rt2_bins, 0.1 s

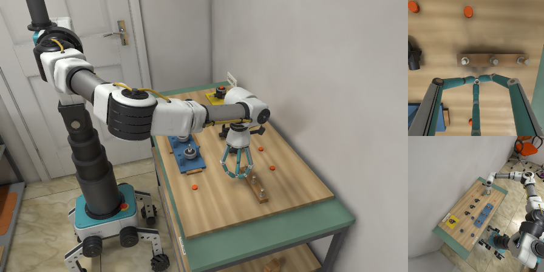R 531 -417 52, 0 0 -100, -50 -86 0, 9, tips 0 -9 198, 11 7 199, -10 6 199. Base. Camera 211 -1129 782, 22 78 -59, 96 -30 -3

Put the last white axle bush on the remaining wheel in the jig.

0 123 142 138 128 128 125 255 128 128 128 128 128 128 128 128 128 128 128 128
